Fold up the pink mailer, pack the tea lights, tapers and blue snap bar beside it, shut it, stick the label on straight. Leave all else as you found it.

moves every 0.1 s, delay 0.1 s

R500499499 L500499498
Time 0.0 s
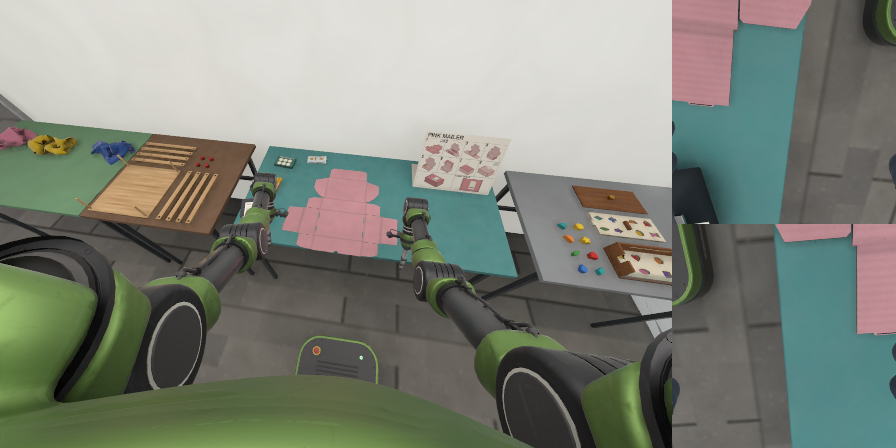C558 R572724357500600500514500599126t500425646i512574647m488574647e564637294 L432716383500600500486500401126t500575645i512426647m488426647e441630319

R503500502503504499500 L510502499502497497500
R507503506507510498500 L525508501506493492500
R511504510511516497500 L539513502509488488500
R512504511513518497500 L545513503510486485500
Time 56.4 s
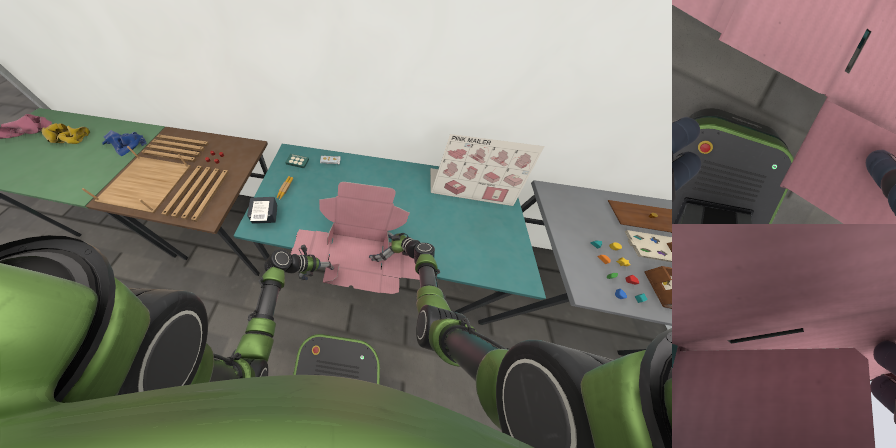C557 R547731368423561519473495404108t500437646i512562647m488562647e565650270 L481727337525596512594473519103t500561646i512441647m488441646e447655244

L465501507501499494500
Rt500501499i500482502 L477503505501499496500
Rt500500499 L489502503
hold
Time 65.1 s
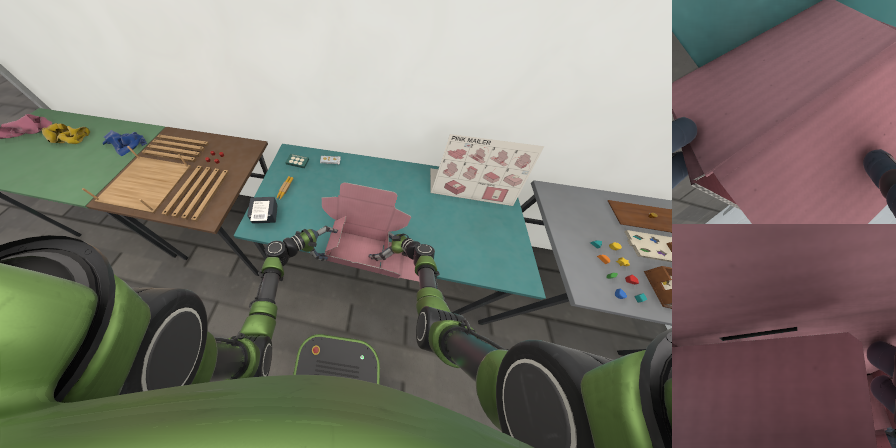C557 R547731369423559522470496405107t500436645i512559647m488562647e565651270 L494711362569570521542439567104t500559646i512439646m488436646e447656257

L502502505500503502500t500496500i500507501
Ri500502500
Ri500503500 Lt500498500
Lt500500501i500506501m500507501
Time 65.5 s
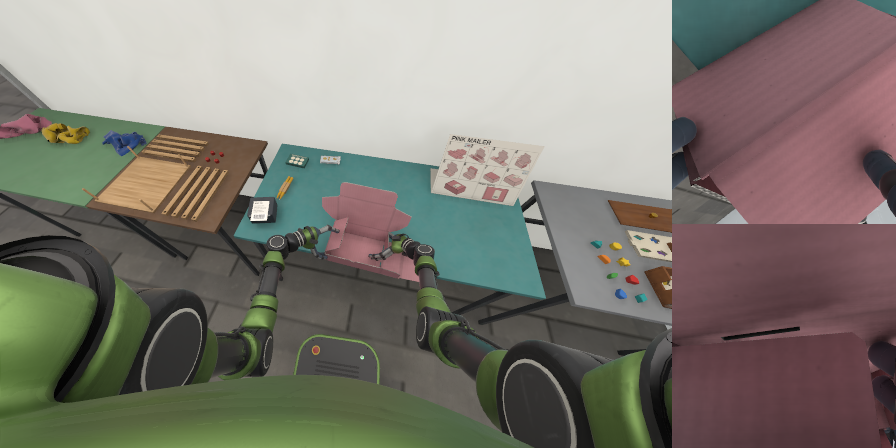C557 R547731368423559523469496405107t500437646i512559647m488562647e565651269 L495712362567572515547442567103t500559646i512439646m488437646e447656260

R496511494i500504500 L501502504501502501500t500501500i500505501m500506501
L503503505497506504500
Ri500505499 L506505506493510509500t500499500i500506501m500507501
R496511493t500503500 L507507506491511513500t500496501i500508501m500509502
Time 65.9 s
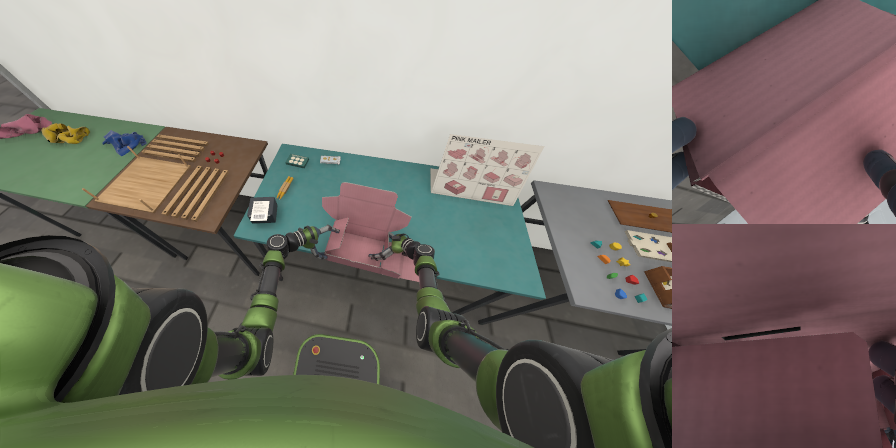C557 R547731369423559523469497405107t500437646i512560647m488562647e565651270 L495712362567573514549443566104t500559646i512439646m488437646e448656261

Ri500505499 L507508504491510515500
Ri500505499 L506508503494508516500t500496501i500507501m500510502
L505508501496507515500t500496500i500507501m500510501
Rt500501501i500506500 L503507499499506514500t500496500
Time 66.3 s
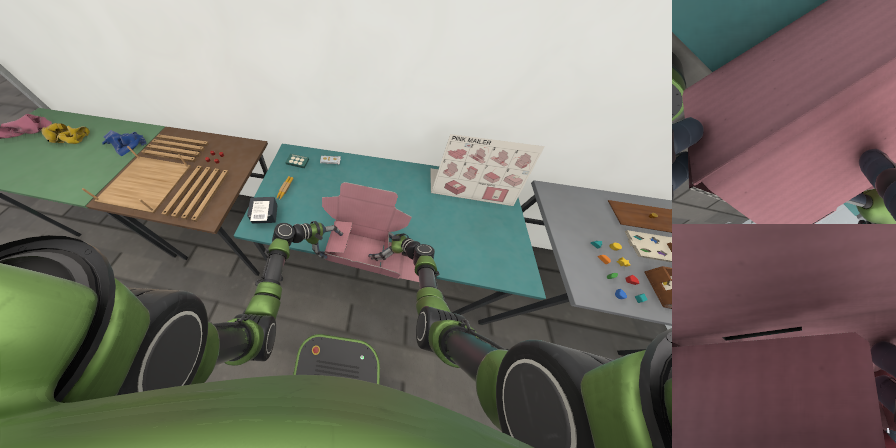C557 R547731369423559523469496405105t500439645i512560646m488562647e565651269 L497714362556583498563459565097t500556646i512444647m488440646e448655269

L502506498500505513500t500495500i500506500m500510501
Rt500500501 L502505498502504512500t500492500i500508500m500512501
Ri500506500 L502505498502503512500t500491500i500508500m500511501
R496510492i500507499 L501506497502503512500t500491500i500508500m500511500
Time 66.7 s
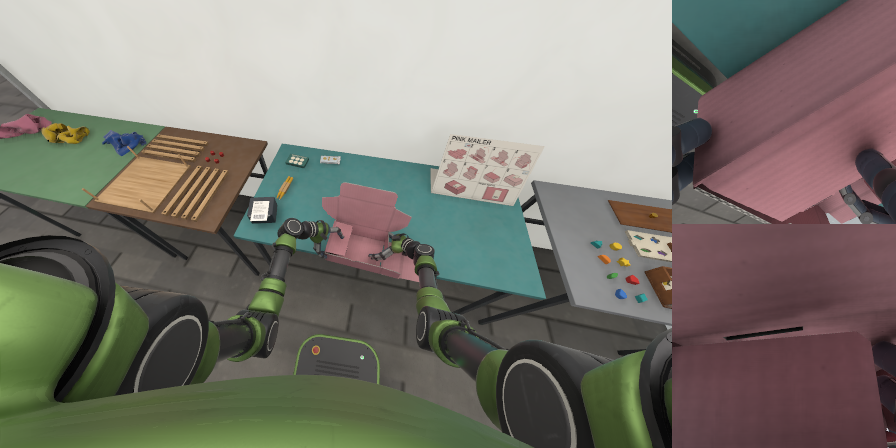C557 R547731369423559522470496405106t500438646i512561647m488562647e565651269 L497716362542591495572470562089t500553646i512449647m488445647e449655270

L501506498501503512500t500491500i500508500m500512500
Rt500501500 L500507497500503511500t500492500i500509500m500512500
L500507498500503511500t500491499i500509500m500512500
Ri500508499 L500508498499502510500t500491499i500509499m500512500
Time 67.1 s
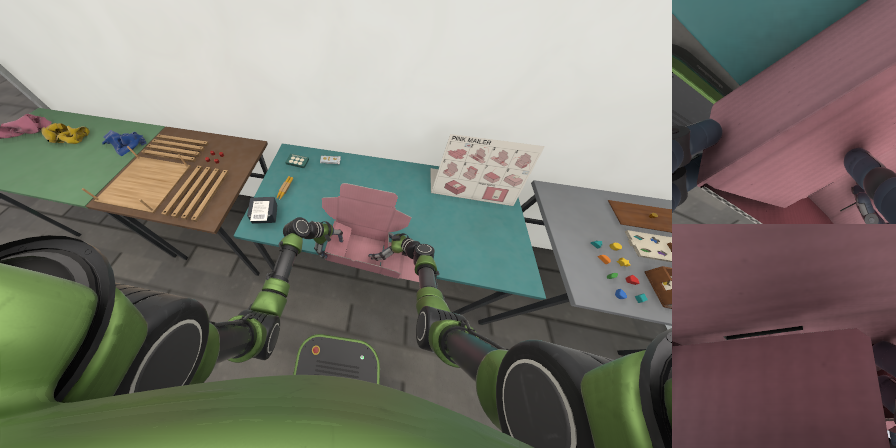C557 R547731369423560522470496405107t500437646i512560647m488562647e565651269 L497718360529595495578479560075t500546646i512455647m488451646e450655269

L499508498499502510500t500491499i500509499m500512500
L499508498499501509500t500491499i500509499m500512500
Ri500509499 L499508498499502508500t500491499i500509499m500512499
L498508498499501507500t500491499i500509499m500512499
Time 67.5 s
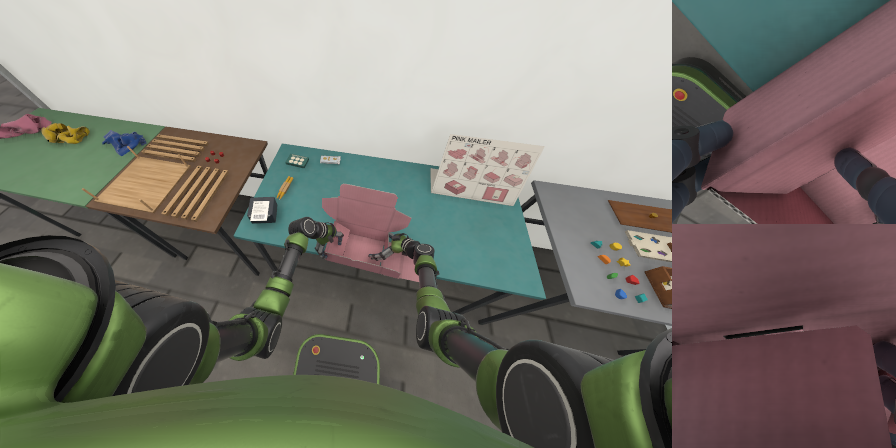C557 R547731369423560522470496405107t500437646i512560647m488562647e565651270 L497719360518598493581489558063t500539645i512462646m488458646e451654270

L498507498500501506500
Ri500510498 L498507497500501505500
L498507497501501505500i500505500m500508500
L497507497501501504500
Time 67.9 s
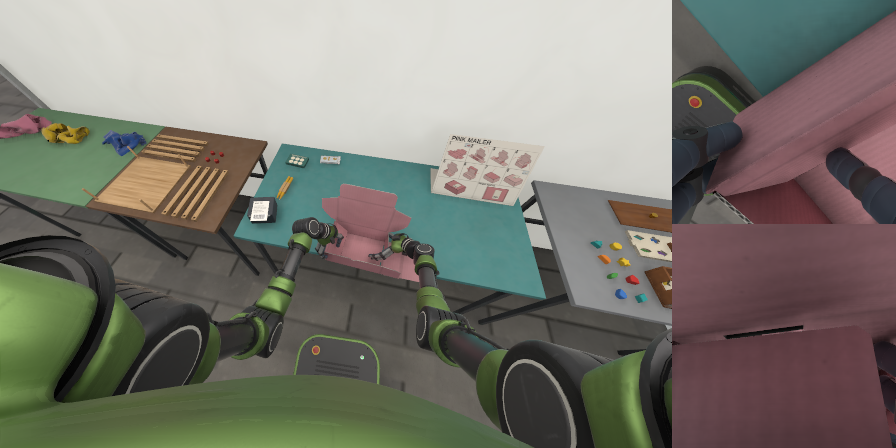C557 R547731369423560522470496405107t500437646i512560647m488562647e565651270 L496721359511599493582495558052t500534644i512467645m488463646e452654271

Ri500511498 L497507497501500504500t500492499i500507500m500511499
L497506496502500504500
L497506496502500504500t500492499i500506500
Ri500511498 L497505497503501503500t500492499i500506500m500509500
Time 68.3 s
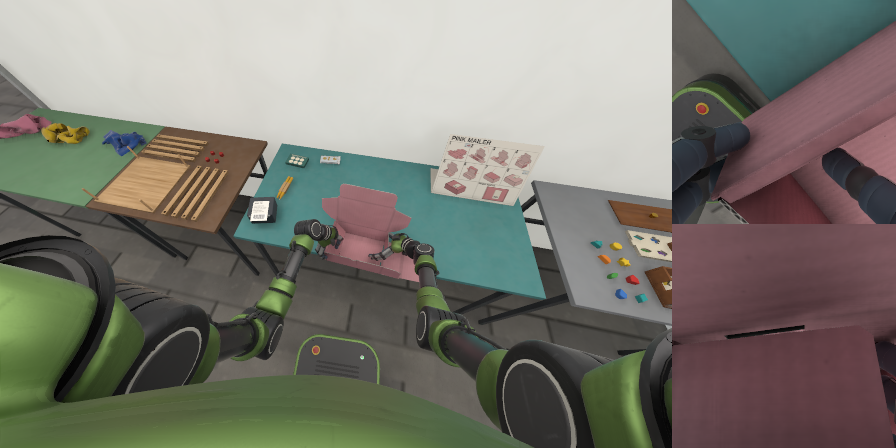C557 R547731368423560522470496405107t500437646i512561647m488562647e565651269 L495722358506600494582498557044t500531644i512472645m488468646e452655270

R497510492t500499500 L497505497502501503500t500492499m500508500
Rt500499500 Li500505500m500508500
Rt500499500 Lt500493499i500505499m500508499
Rt500501500i500512498 Lt500493499i500505499m500508499
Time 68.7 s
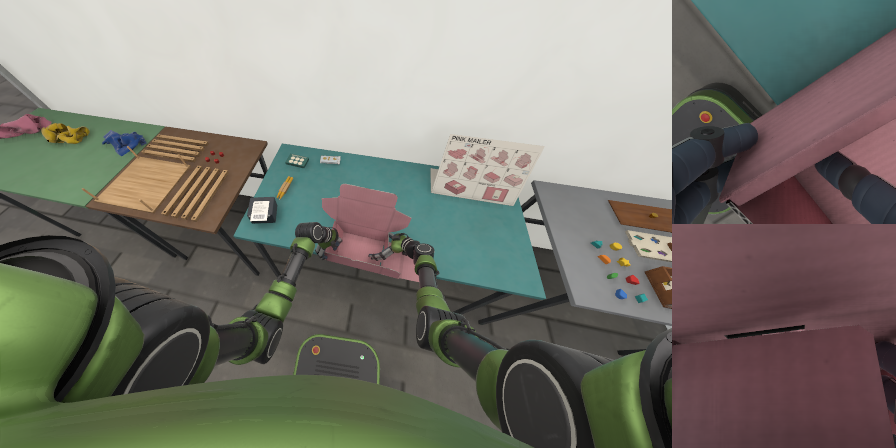C557 R547731369423560522470497405108t500437645i512561647m488562647e565651269 L494723357502600497582500557035t500527644i512476645m488473646e451655268

Lt500493499i500505499m500508499
hold
hold
Ri500512497 L500503500
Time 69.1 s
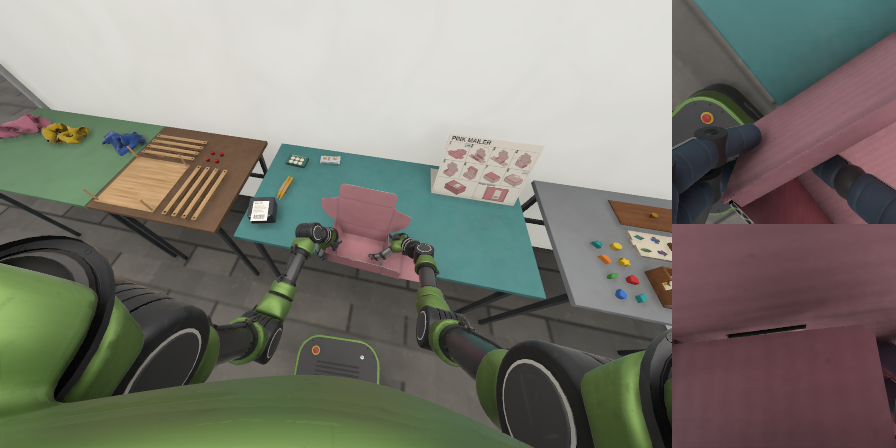C557 R547731369423560522471497404107t500437645i512561647m488562647e565650270 L494723357502600497582500557031t500524644i512478645m488474646e451655268

Lm500507499
L500503500501501500500
L499504500503507501500
L498506500505514502500
